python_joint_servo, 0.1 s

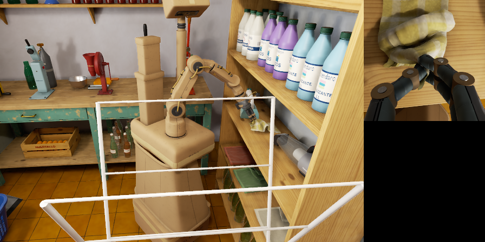R joints -60 18 107 -32 31 106, 293 329 851, 40 34 -85, 79 -60 14, 0, tips 0 -3 122, 10 2 123, -10 3 124. Torso joints 290. Camera 903 -681 1453, -66 57 -48, 65 76 0
arm.servo_j([-1.054, 0.306, 1.870, -0.554, 0.549, 1.847])
arm.gripper.move(0.000)
arm.move_thumb(0.000, -0.003, 0.122)
arm.move_index(0.010, 0.002, 0.123)
arm.move_middle(-0.010, 0.003, 0.124)
torso.move(0.290)

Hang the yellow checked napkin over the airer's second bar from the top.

arm.servo_j([-1.018, 0.246, 1.919, -0.554, 0.567, 1.842])
arm.move_thumb(0.000, 0.013, 0.112)
arm.move_index(0.010, -0.013, 0.116)
arm.move_middle(-0.010, -0.013, 0.116)
